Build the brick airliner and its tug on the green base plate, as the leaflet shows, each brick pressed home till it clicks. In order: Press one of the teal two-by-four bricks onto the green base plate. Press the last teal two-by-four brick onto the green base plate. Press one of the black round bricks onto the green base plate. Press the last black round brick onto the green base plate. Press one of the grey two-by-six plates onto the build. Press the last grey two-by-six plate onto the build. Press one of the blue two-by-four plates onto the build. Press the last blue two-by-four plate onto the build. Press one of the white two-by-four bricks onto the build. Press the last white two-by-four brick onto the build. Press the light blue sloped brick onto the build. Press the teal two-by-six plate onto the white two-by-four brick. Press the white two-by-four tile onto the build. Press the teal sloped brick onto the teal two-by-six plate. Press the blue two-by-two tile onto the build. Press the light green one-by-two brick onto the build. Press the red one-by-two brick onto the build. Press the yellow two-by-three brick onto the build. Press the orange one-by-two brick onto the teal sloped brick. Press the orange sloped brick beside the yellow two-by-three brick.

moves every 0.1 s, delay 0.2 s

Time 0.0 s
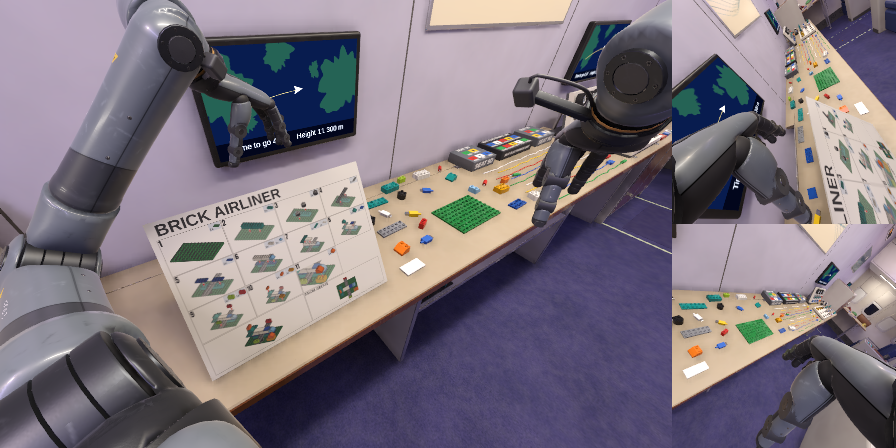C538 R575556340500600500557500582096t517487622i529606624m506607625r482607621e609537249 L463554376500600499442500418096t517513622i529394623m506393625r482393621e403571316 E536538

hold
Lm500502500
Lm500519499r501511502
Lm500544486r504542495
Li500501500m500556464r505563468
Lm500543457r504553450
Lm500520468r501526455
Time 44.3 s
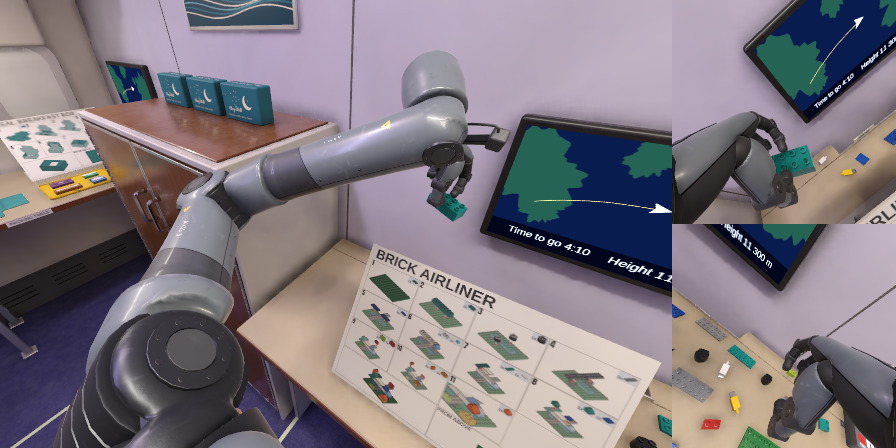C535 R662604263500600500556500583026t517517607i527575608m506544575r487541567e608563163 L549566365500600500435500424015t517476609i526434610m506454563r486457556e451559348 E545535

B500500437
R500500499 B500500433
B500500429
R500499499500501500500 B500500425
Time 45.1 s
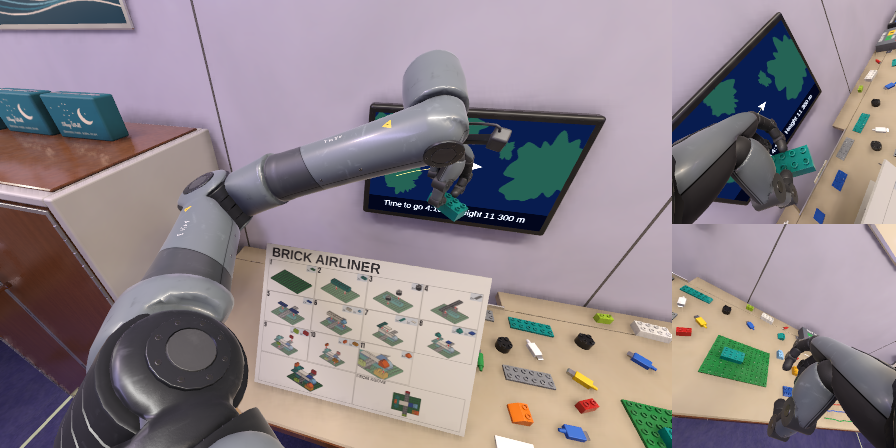C535 R662604263500600500557500582026t517517607i527575608m506544575r487541567e607563162 L550566365500600500435500424015t517476609i526434610m506454563r486457556e451559348 E545535

B500500415
B500500415
B500500415
B500500415
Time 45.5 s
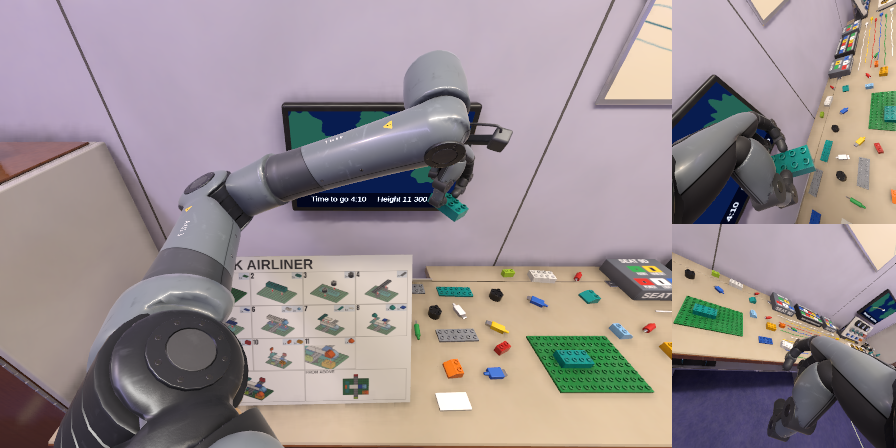C535 R662604263500600500557500582026t517517607i527575608m506544575r487541567e607563162 L550566365500600500435500424015t517476609i526434610m506454563r486457556e452559349 E545535

B500500417
B500500419
B500500421
B500500424
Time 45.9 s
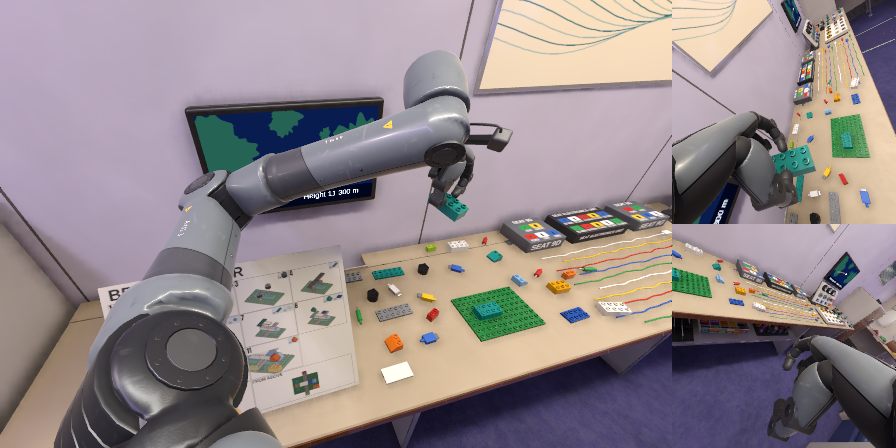C535 R662604263500600500557500582026t517517607i527575608m506544575r487541567e607563162 L550566365500600500435500424015t517476609i526434610m506454563r486457556e452559349 E545535

B500500427
L499499500 B500500432
B500500436
B500500441
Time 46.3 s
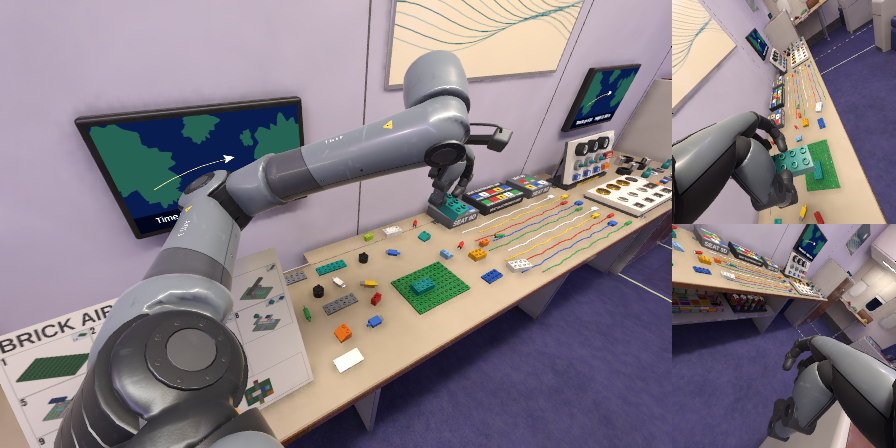C535 R662604263500600500557500582026t517517607i527575608m506544575r487541567e607563162 L550566365500600500435500424015t517476609i526434610m506454563r486457556e452559349 E545535

R499499501 L499500500 B500500445
B500500451
L499500500 B500500457
R500500501 B500500463
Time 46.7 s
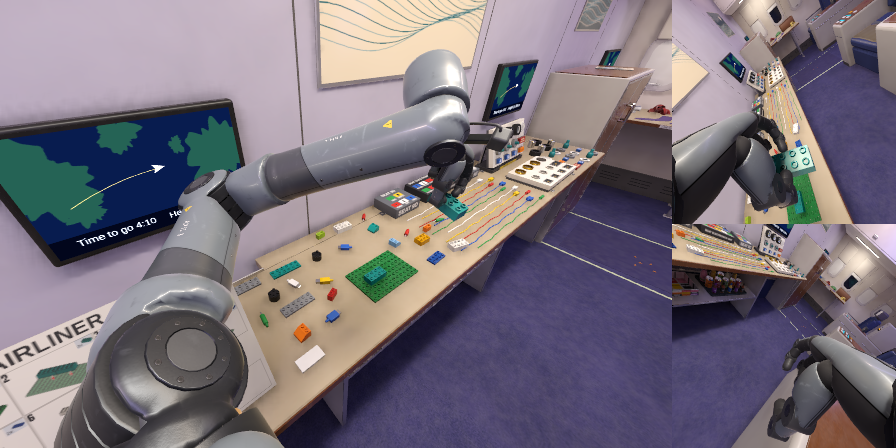C535 R662604263500600500557500582026t517517607i527575608m506544575r487541567e607563162 L550566365500600500435500424015t517476609i526434610m506454563r486457556e452559349 E545535

L499500501 B500500469
L499500501 B500500476
B500500482
R499500501500499500500 L498500501 B500500489
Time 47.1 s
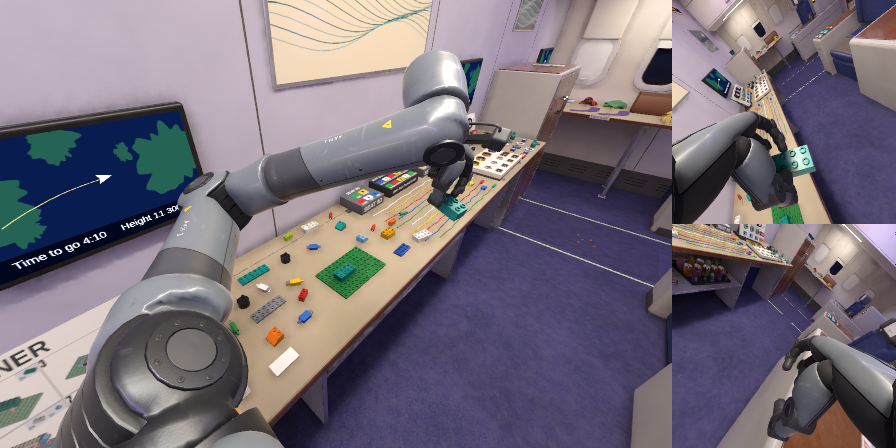C535 R662604263500600500557500582026t517517607i527575608m506544575r487541567e607563163 L550566365500600500435500424015t517476609i526434610m506454563r486457556e451559349 E545535

hold
L499500500 B503500500
B509500500
B516500500
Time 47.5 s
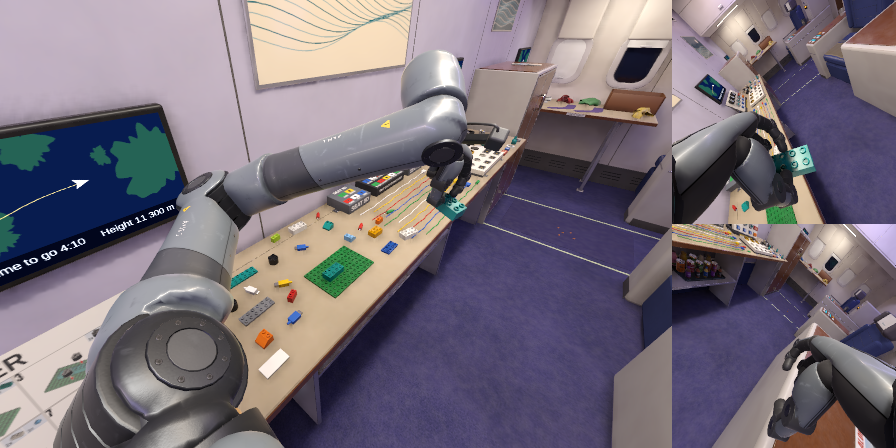C535 R662604264500600500556500583026t517517607i527575608m506544575r487541567e608563163 L549566366500600500435500424015t517476609i526434610m506454563r486457556e451559349 E545535

B524500500
B531500501
R501501502 B537500501
B542500500
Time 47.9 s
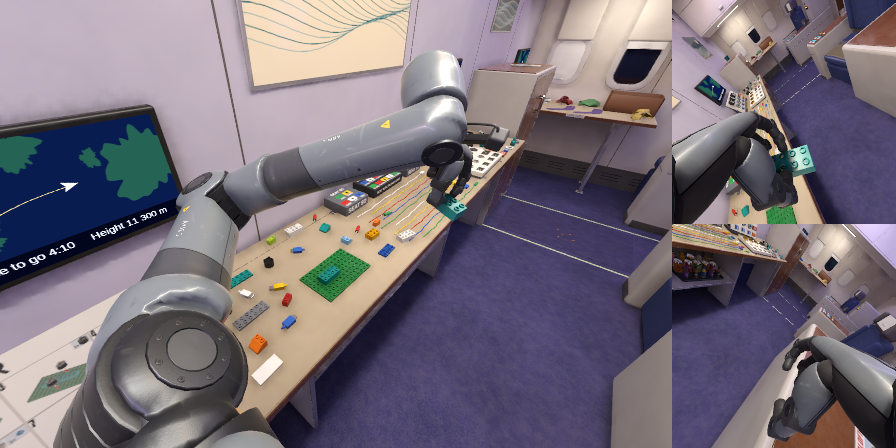C535 R662604264500600500556500583026t517517607i527575608m506544575r487541567e608563163 L549566365500600500435501424015t517476609i526434610m506454563r486457556e451559349 E545535

B548500500
B553500500
B558500500
B562500500
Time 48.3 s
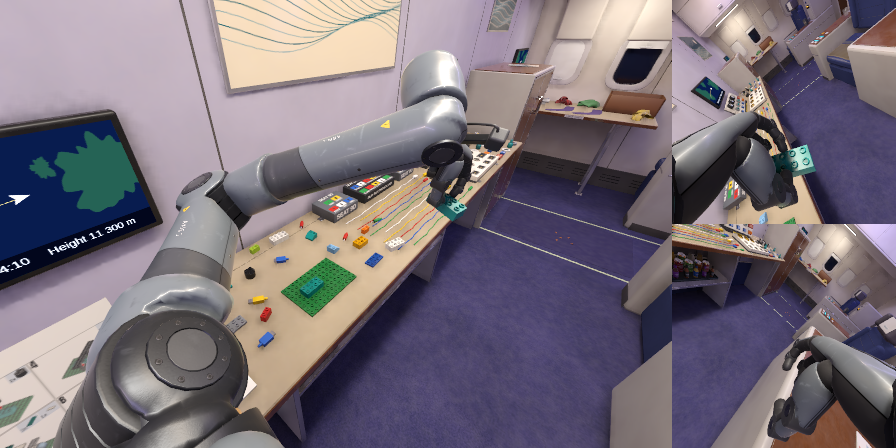C535 R662604264500600500556500583026t517517607i527575608m506544575r487541567e608563163 L549566365500600500435500424015t517476609i526434610m506454563r486457556e451559349 E545535

B565500501
B567500501
B569500500
B571500500
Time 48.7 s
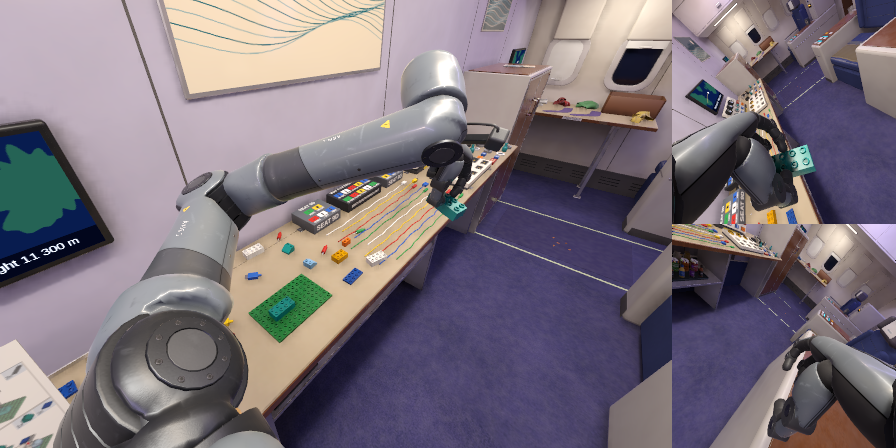C535 R662604264500600500556500583026t517517607i527575608m506544575r487541567e608563163 L549566365500600500435500424015t517476609i526434610m506454563r486457556e451559349 E545535

B572500500
B571500501
B570500500
B568500500
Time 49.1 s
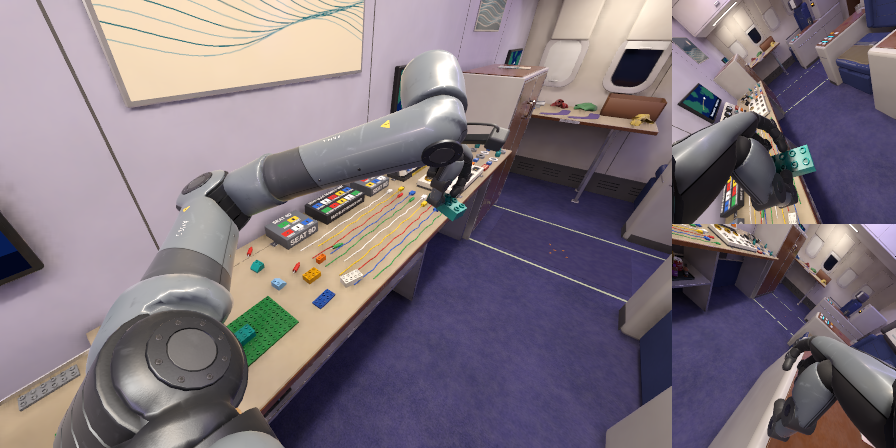C535 R662604264500600500556500583026t517517607i527575608m506544575r487541567e608563163 L549566365500600500435500424015t517476609i526434610m506454563r486457556e451559349 E545535

B566500500
Lt502490496r500500501 B563500501
B560500501
B556500500
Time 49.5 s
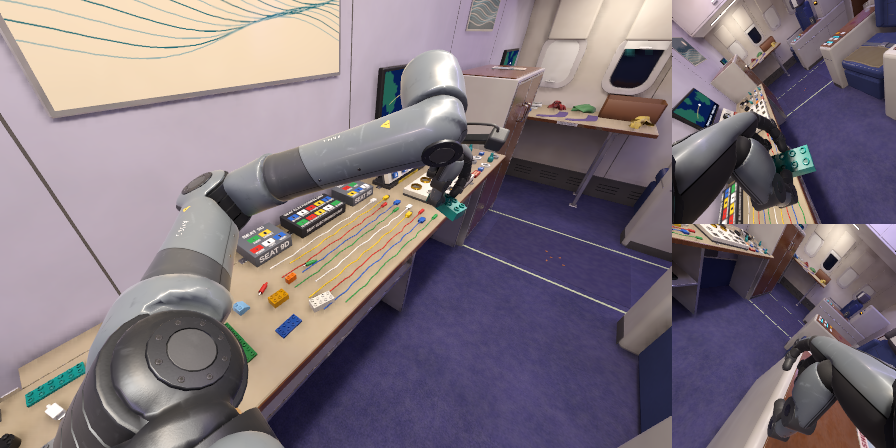C535 R662604264500600500556500583026t517517607i527575608m506544575r487541567e608563163 L549566365500600500435500424015t517476609i526434610m506454563r486457556e451559348 E545535

B551500500
B545500500
B539500500
B533500500
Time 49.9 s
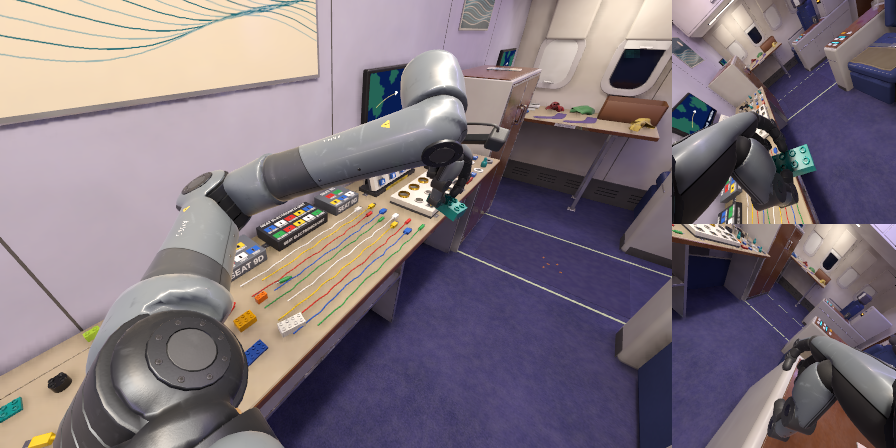C535 R662604264500600500556500583026t517517607i527575608m506544575r487541567e607563163 L549566365500600500435500424015t518476609i526434610m506454563r486457557e451559348 E545535

B526500500
B520500500
B513500500
B506500500
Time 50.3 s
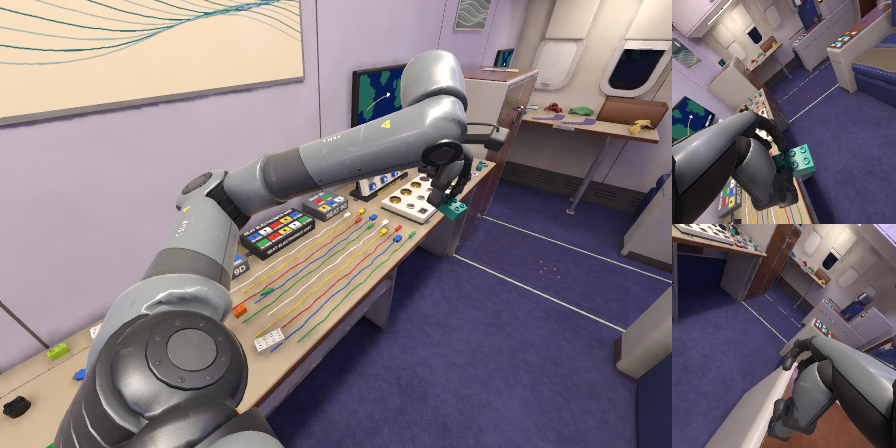C535 R662605264500600500556500583026t517517607i527575608m506544575r487541567e607563162 L549566365500600500435500424015t518476609i526434610m506454563r486457557e451559348 E545535

B501500503
B499500509
B500500517
B500500525
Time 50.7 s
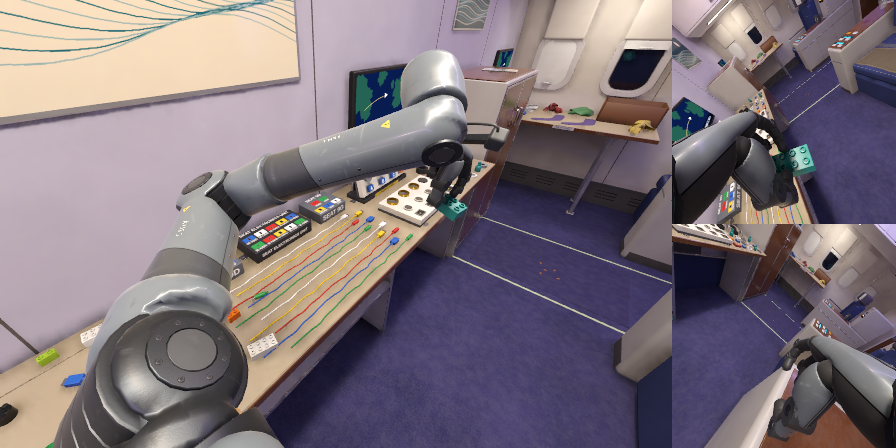C535 R662604264500600500556500583026t517517607i527575608m506544575r487541567e607563163 L549566365500600500435500424015t518476609i526434610m506454563r486457557e451559348 E545535

L500501502 B500500532
R500500502 B500500538
L498499500500499500500 B500500544
B500500550
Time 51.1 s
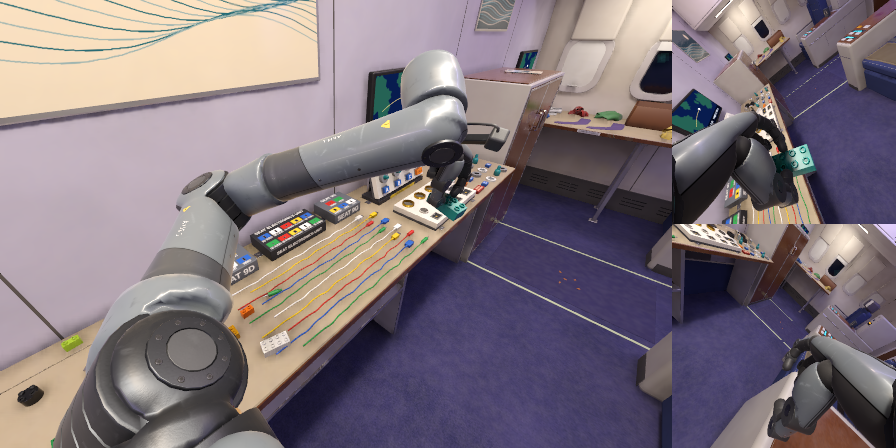C535 R662604264500600500556500583026t517517607i527575608m506544575r487541567e607563163 L549566365500600500435500424015t518476609i526434610m506454563r486457557e451559348 E545535

R499500500 L499500500 B500500556
R499500501 B500500561
L499500501 B500500566
B500500571
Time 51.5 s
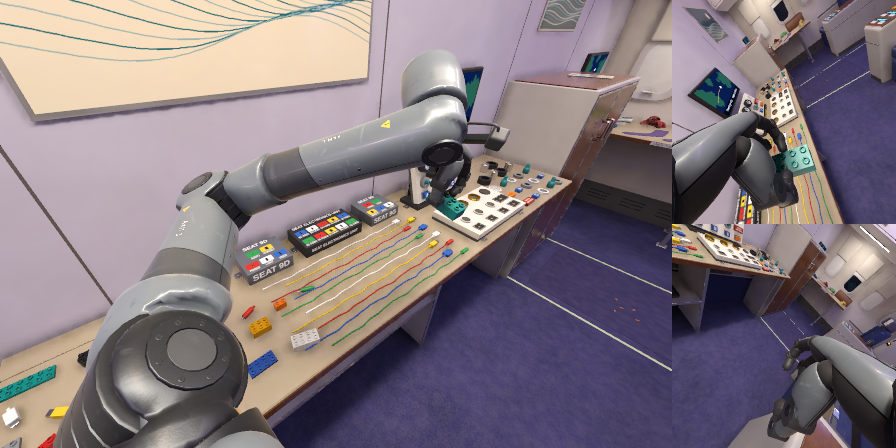C535 R662604264500600500556500583026t517517607i527575608m506544575r487541567e608564163 L549566365500600500436500423015t518476609i526434610m506454563r486457557e451559349 E545535

L499500500 B500500575
B500500578
L499500500 B500500581
B500500583
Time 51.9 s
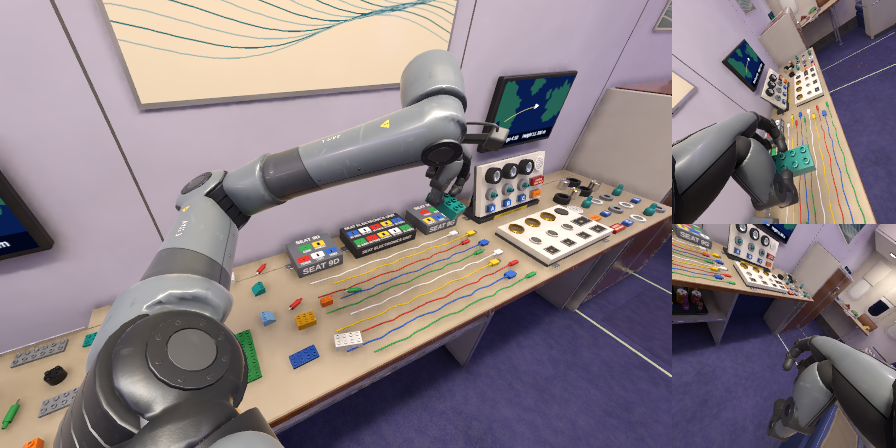C535 R662604264500600500556500583026t517517607i527575608m506544575r487541567e608564163 L549566366500600500436500423015t518476609i526434610m506454563r486457557e451559348 E545535

R499499501 B500500584
B500500584
R500500500 B500500585
B500500584
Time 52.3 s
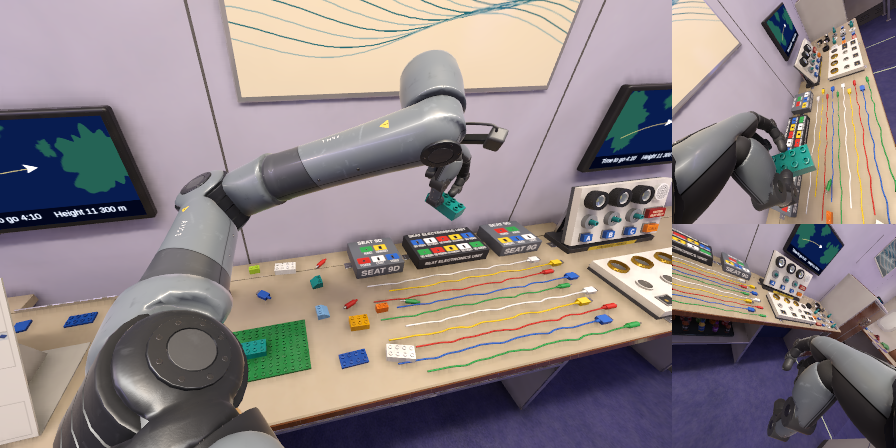C535 R662604264500600500556500583026t517517607i527575608m506544575r487541567e608564163 L549566366500600500436500423015t518476609i526434610m506454563r486457557e451559348 E545535

B500500583
B500500581
B500500578
B500500575
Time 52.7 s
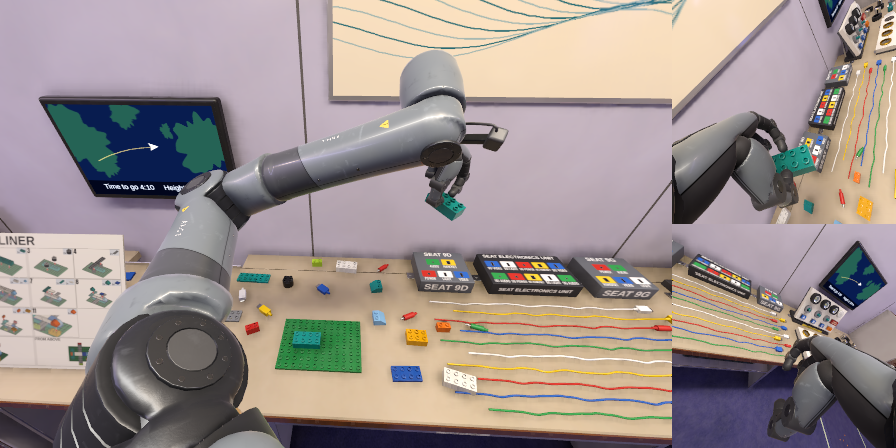C535 R662604264500600500556500583026t517517607i527575608m506544575r487541567e608564163 L549566366500600500436500423015t518476609i526434610m506454563r486457557e451559348 E545535

B500500571
B500500567
R500500499 B500500561
B500500556
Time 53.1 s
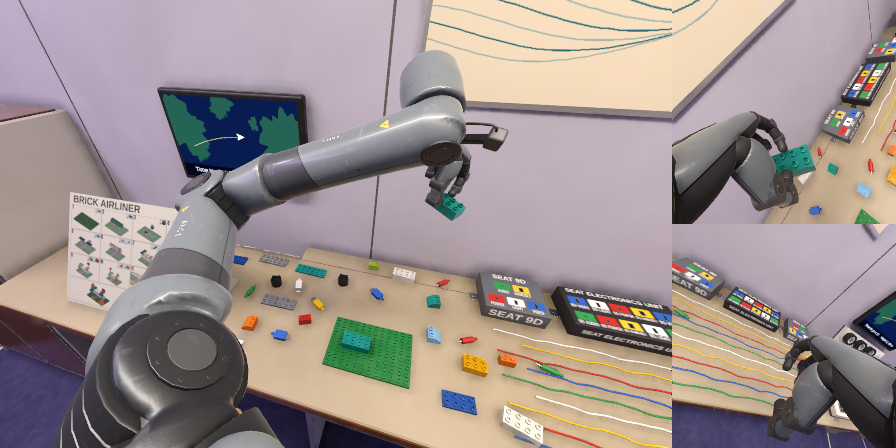C535 R662604264500600500556500583026t517517607i527575608m506544575r487541567e608564163 L549566366500600500436500423015t518476609i526434610m506454563r486457557e451559348 E545535

B500500550
R500499499 L501499499 B500500544
B500500538
R500500498 B500500531
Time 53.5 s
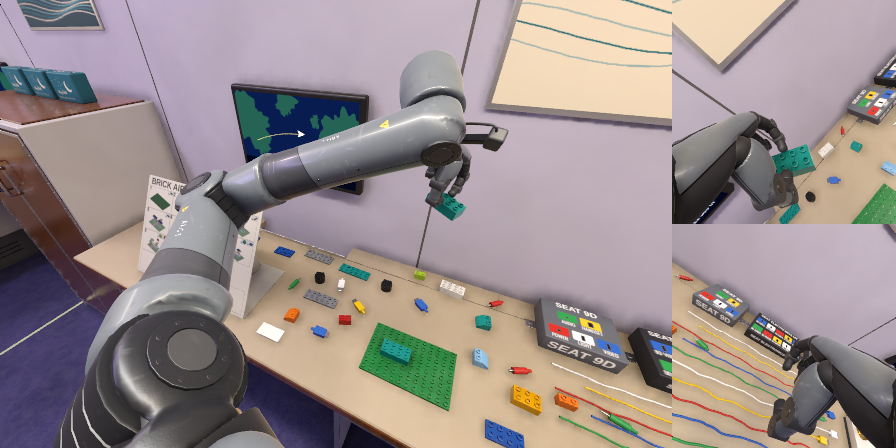C535 R662604264500600500556500583026t517517607i527575608m506544575r487541567e608564163 L549566366500600500436500423015t518476609i526434610m506454563r486457557e451559348 E545535

B500500524
L501500499 B500500516
R501500499 B500500509
L501500499
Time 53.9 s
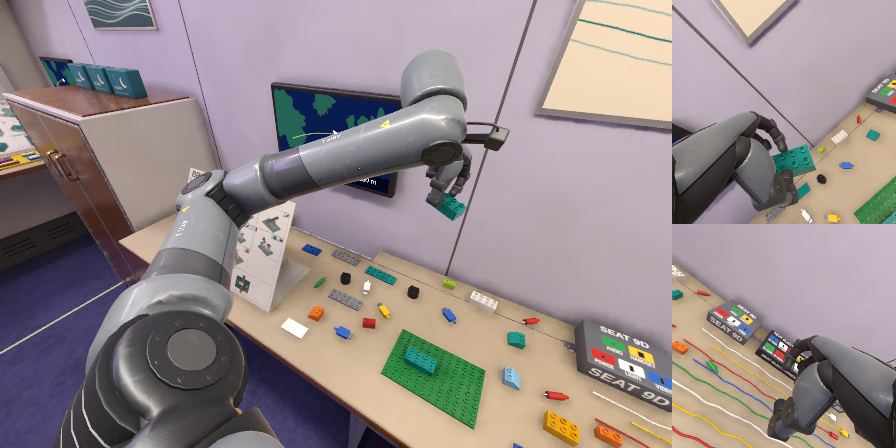C535 R662604264500600500556500583026t517517607i527575608m506544575r487541567e608563163 L549566366500600500436500423015t518476609i526434610m506454563r486457557e451559348 E545535

hold
hold
hold
hold
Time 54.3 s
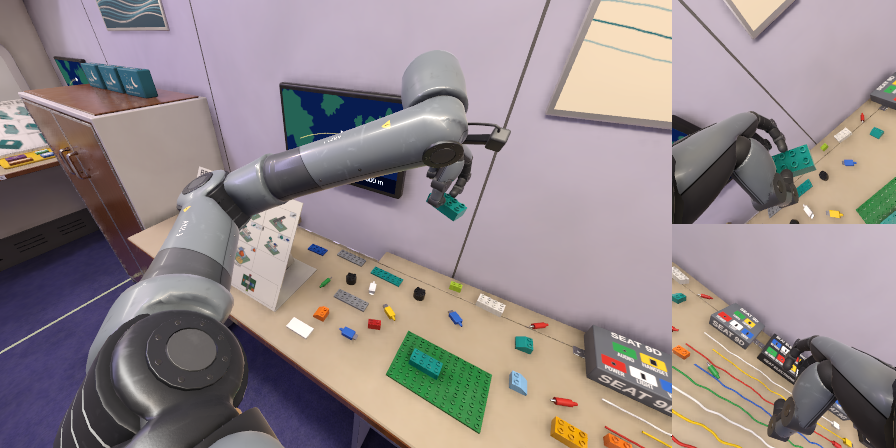C535 R662604264500600500556500583026t517517607i527575608m506544575r487541567e608563163 L549566365500600500436500423015t518476609i526434610m506454563r486457557e451559349 E545535

L501509495
L503519490499499499500
L505533483497497498500
L507544477496496498500
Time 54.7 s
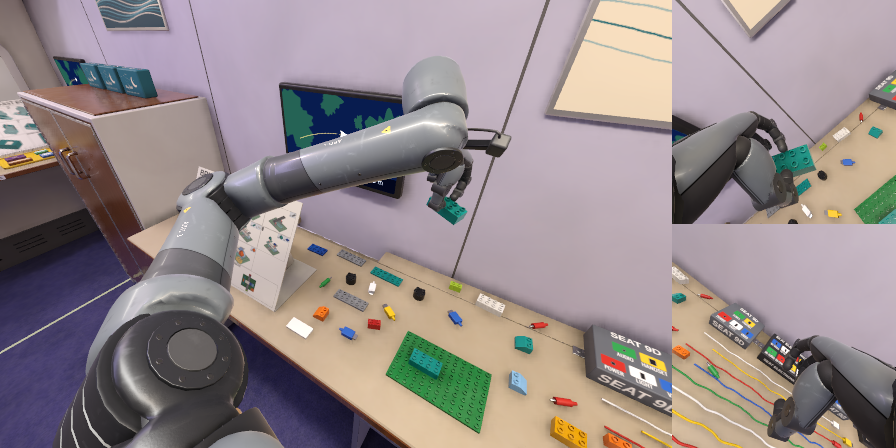C535 R662604264500600500556500583026t517517607i527575608m506544575r487541567e608563163 L549569364500600500436500423015t518476609i526434610m506454563r486457557e451559348 E545535

L507551474495495497500
L508552473495494496500
L508552472495494496500
L508552473494493496500
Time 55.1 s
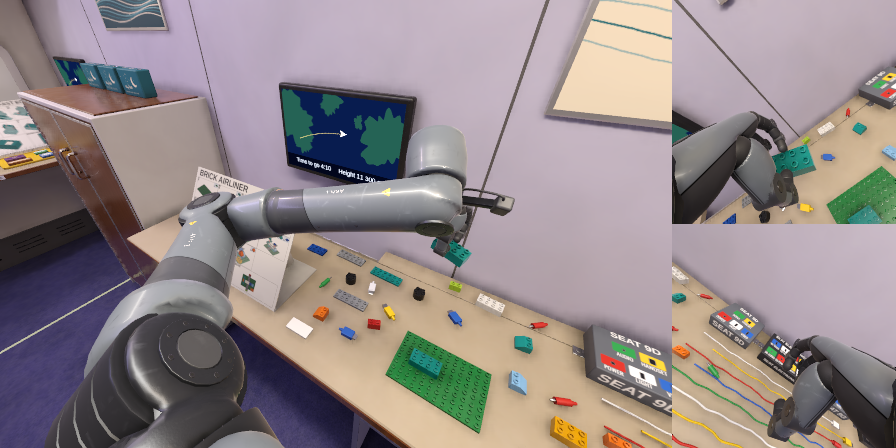C535 R662604264500600500556500583026t517517607i527575608m506544575r487541567e608563163 L552588354504600494441497419015t518476609i526434610m506454563r486457557e449567347 E545535

L509552474494493496500
L510552475494493495500e502527492
L510552475495494495500
L509551475496494496500
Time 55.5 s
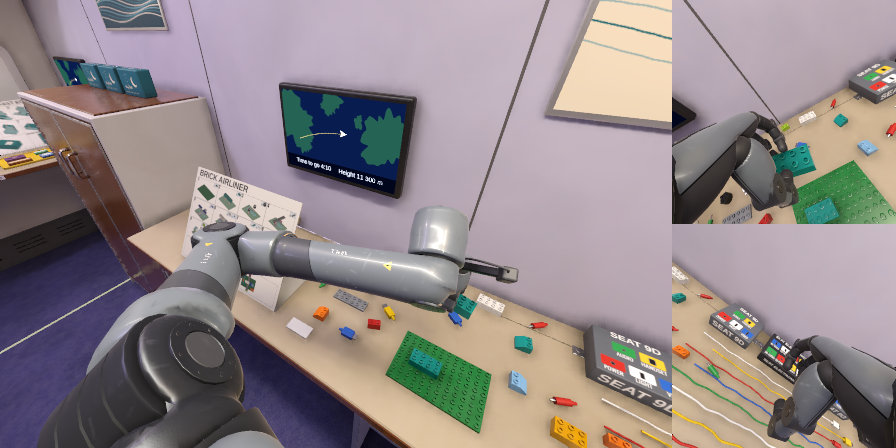C535 R662604264500600500556500583026t517517607i527575608m506544575r487541567e608563163 L557611341511598486450494414015t518476609i526434610m506454563r486457557e450580345 E545535

L506550474496495496500
L502546475497496497500
L500535483
L500522493
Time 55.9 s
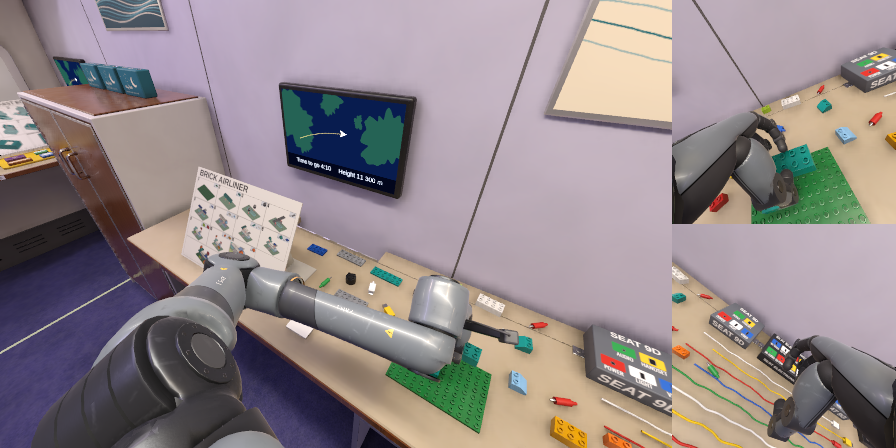C535 R662604264500600500556500583026t517517607i527575608m506544575r487541567e608563163 L560633330518596481457491410015t518476609i526434610m506454563r486457557e452593339 E545535

L500511498
hold
hold
hold
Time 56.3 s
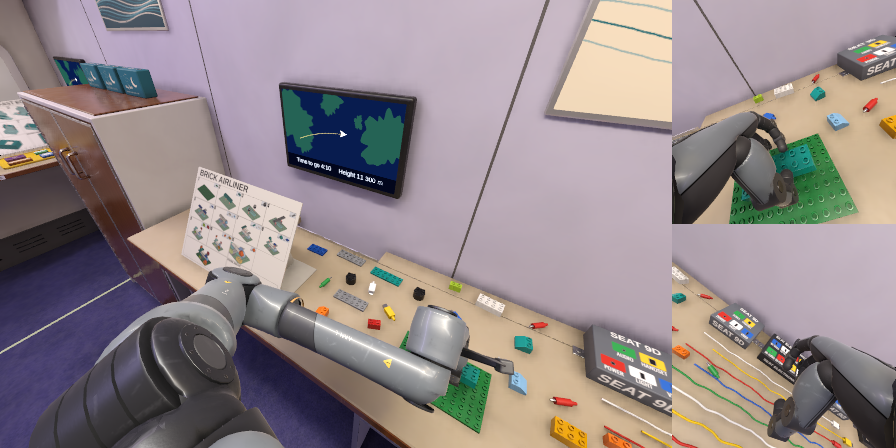C535 R662604264500600500556500583026t517517607i527575608m506544575r487541567e608563163 L560642327519596481457491410015t518476609i526434610m506454563r486457557e452599336 E545535

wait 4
L500503500
L499507499500499501500
L499510498501499502500
L500510498501499502500e505502500
L500512499e503501500
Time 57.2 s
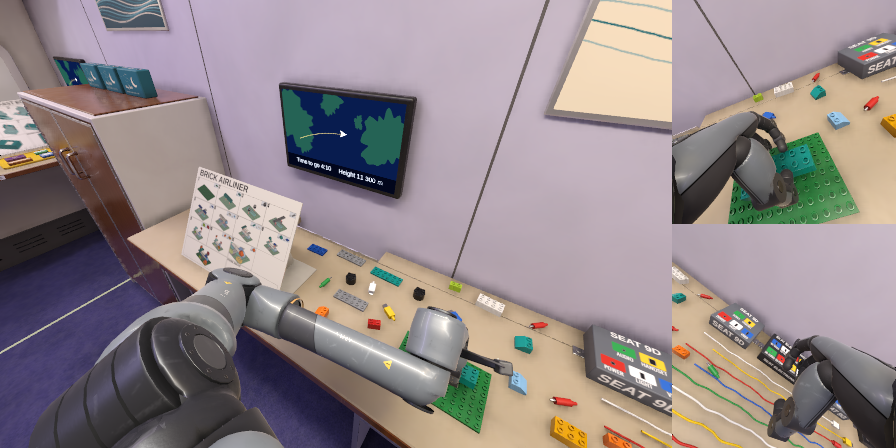C535 R662604264500600500556500583026t517517607i527575608m506544575r487541567e608563163 L560643327519596481458491410015t518476609i526434610m506454563r486457557e452599336 E545535

L500513500
L499511500
L499507500
L500503500
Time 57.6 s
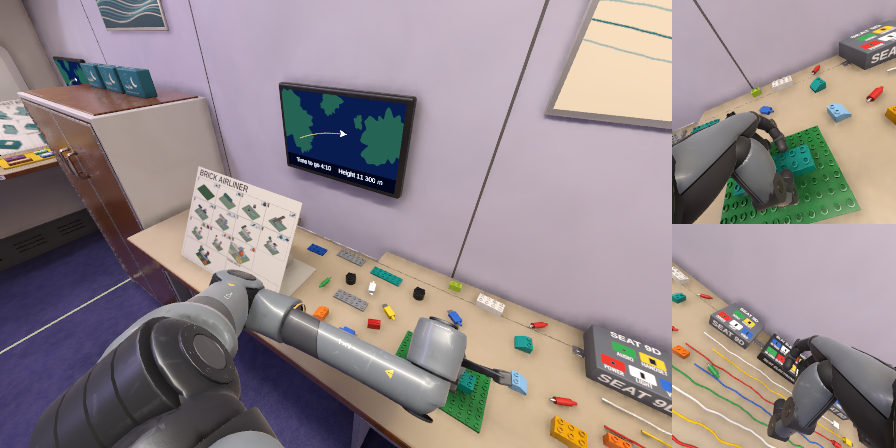C535 R662604264500600500556500583026t517517607i527575608m506544575r487541567e608563163 L560648326517597482459491409015t518476609i526434610m506454563r486457557e453600335 E545535

L501501500
L500501501t501491497
L500501502t501489496i499512494
L498501502t501487495i499514493
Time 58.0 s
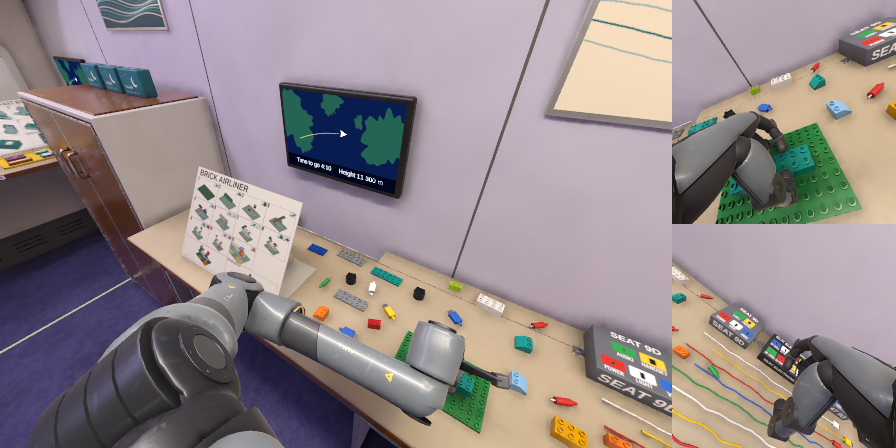C535 R662604264500600500556500583026t517517607i527575608m506544575r487541567e608563163 L560650326517597482459491409015t517476608i526435610m506454563r486457557e453601335 E545535

L497501500t502485494i499515491
L498502498t502483493i499517490
L500502498t502481492i498519489
L501504499
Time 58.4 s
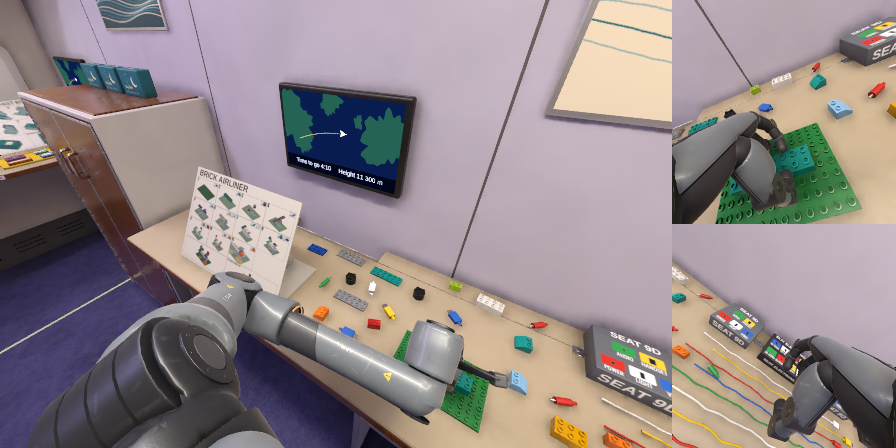C535 R662604264500600500556500583026t517517607i527575608m506544575r487541567e608563163 L559650326517597482459491409015t517476609i526435610m506454563r486457557e452600335 E545535

L501506500
L501510500
L500514500
L500517500
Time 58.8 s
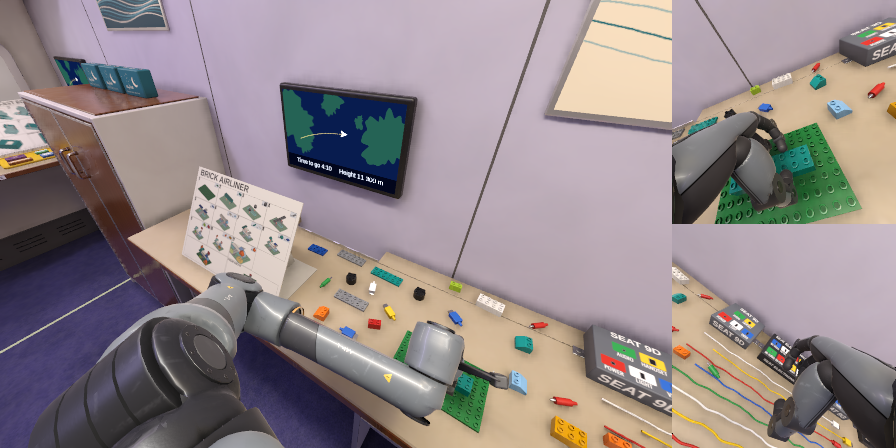C535 R662604264500600500556500583026t517517607i527575608m506544575r487541567e608563163 L560650327518597483459491409015t517476608i526435610m506454563r486457557e453601335 E545535

L501518500
hold
L500516501
hold
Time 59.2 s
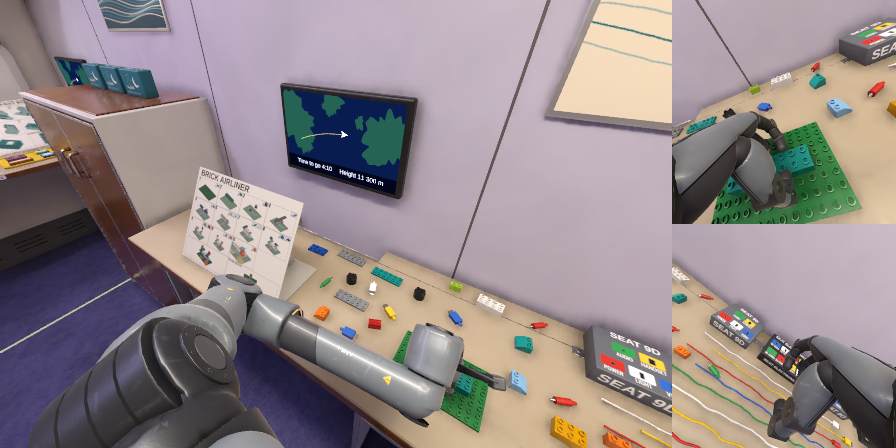C535 R662604264500600500556500583026t517517607i527575608m506544575r487541567e609564164 L561651327519597483459492409015t517476608i526434609m506454563r486457557e453601335 E545535

hold
L500510501t501490497i499510496
L500505500t500500501i500501500
L500502500t500501500i500499500
L500500500t500502500i500498500
R500499501 L500499501t500503500i500497500
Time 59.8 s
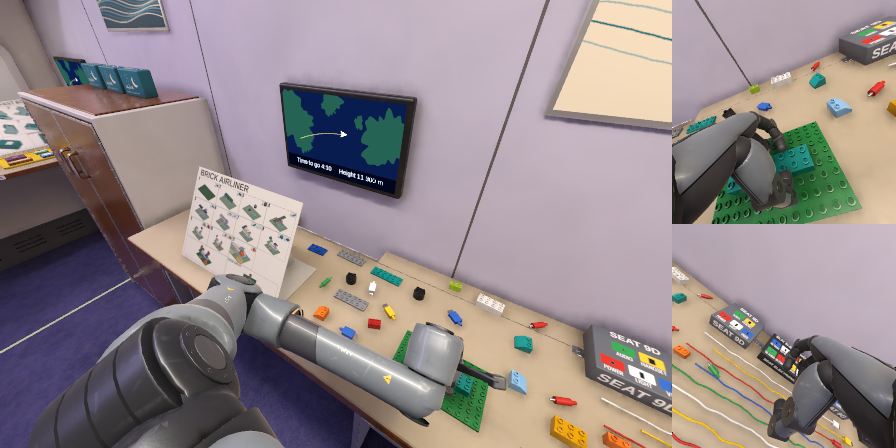C535 R662604264500600500556500583026t517517607i527575608m506544575r487541567e608564163 L560651327518597482459491409015t517476608i526435609m506454563r486457557e452601334 E545535

L500497500t500504500i500497500
L499489501t500506500i500492500m500501504r500502504
L497481504t501504500m500500506r500502506e498490506
L487479519501499501500m500500506r500502507e487481509
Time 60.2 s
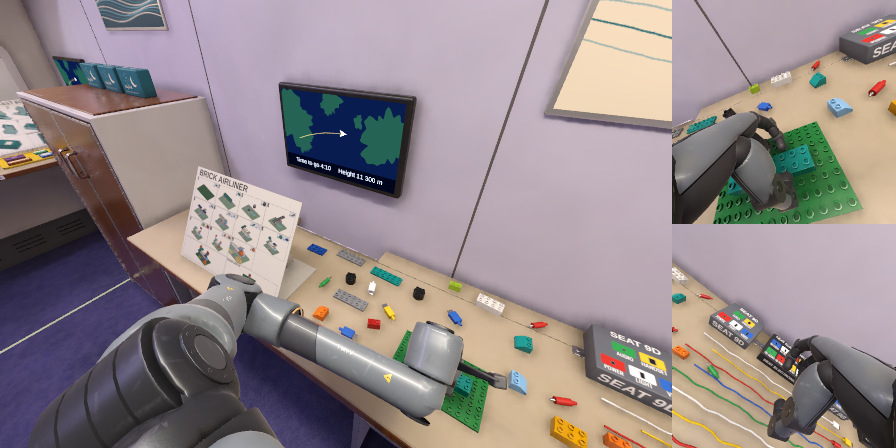C535 R662604264500600500556500583026t517517607i527575608m506544575r487541567e608563163 L559650326517597482459491409019t517479608i526432609m506454563r486457557e452601334 E545535

L475481534502499502500m500500506r500501505e474473509
L468488543502499503500m500501505r500501504e466469507
L466493547503499503500m500501504
L466496548504499503500m500501503r500500502
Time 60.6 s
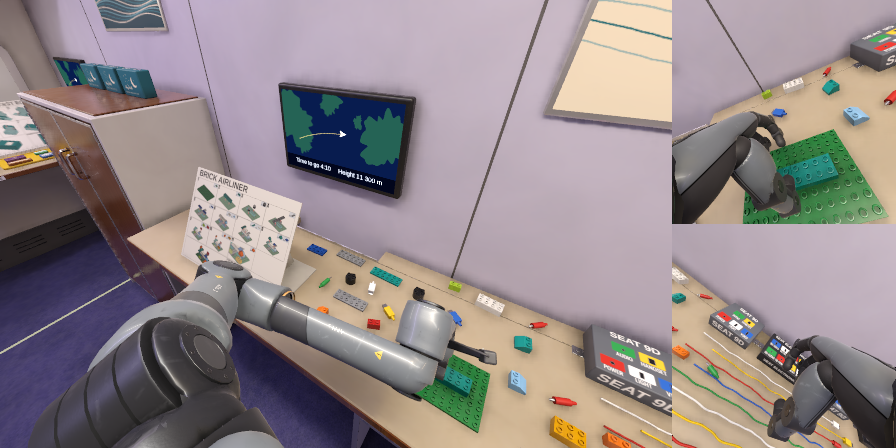C535 R662604264500600500556500583026t517517607i527575608m506544575r487541567e608564163 L553643334516597484460492409026t517483608i527425609m506455570r487459564e446594337 E545535

R500501499 L467497547504499504500
L467498547504499504500
L466498547504499504500e481469498
L465498548504499504500e485469498
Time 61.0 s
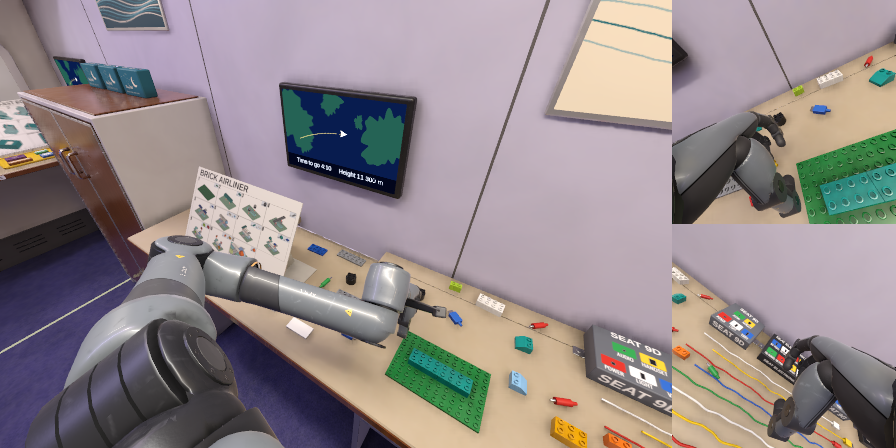C535 R662604264500600500556500583026t517517607i527575608m506544575r487541567e608564163 L539640355511599489462494408026t517483608i527425609m506456575r487460566e433581338 E545535

L466497548504499504500e487472497
L466498547504498504500
L467498547504498504500
L468498546503499503500
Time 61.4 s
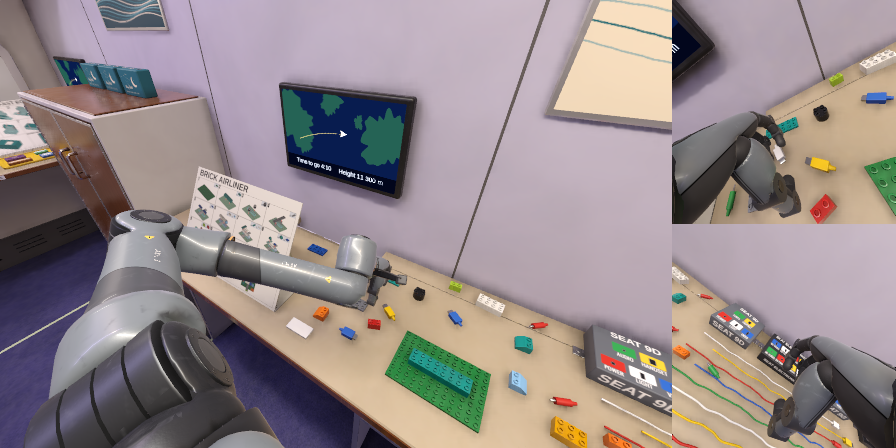C535 R662604264500600500556500583026t517517607i527575608m506544575r487541567e608564163 L523640376505600495463497407026t517483608i527425609m506456575r487460567e425568336 E545535

L470500542503499502500
L478503530
L488505516
L495503507
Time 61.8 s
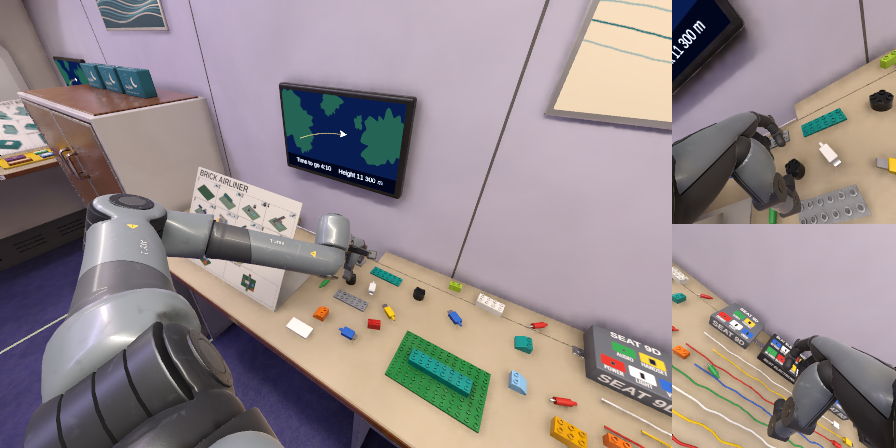C535 R662604264500600500556500583026t517517607i527575608m506544575r487541567e608564163 L509639396501600499465500406026t517483608i527425609m506456575r487460567e422561335 E545535

hold
L500500500500500501500
hold
hold
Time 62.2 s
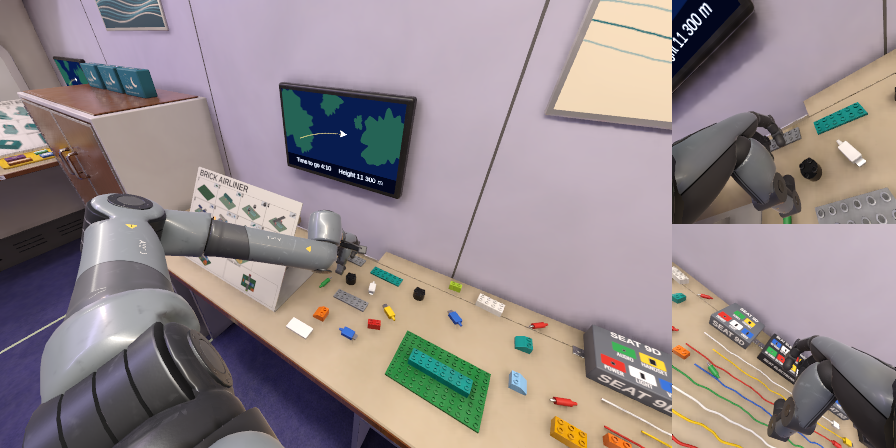C535 R662604264500600500556500583026t517517607i527575608m506544575r487541567e608564163 L505640401501600500465500406026t517483608i527425609m506456575r487460567e422561335 E545535

hold
hold
L501500499
hold
hold
